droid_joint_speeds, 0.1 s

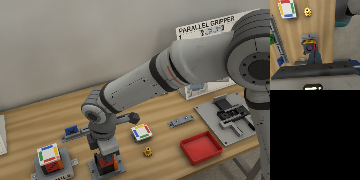R joints -58 21 114 0 46 136, 307 395 907, 0 -1 -100, -98 -20 1, 3. Torso joints 430. Camera -118 400 1584, 70 -15 -69, -21 -98 0

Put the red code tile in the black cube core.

[0.00, 0.03, 0.02, 0.00, -0.05, 0.00, 1.00, 0.000]
